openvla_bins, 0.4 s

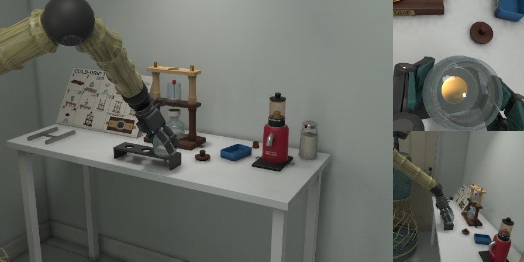R -105 44 1724, 40 74 54, 61 23 -76, 77. Camera 631, 0 -96 -30

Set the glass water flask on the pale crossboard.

128 104 121 128 128 128 170
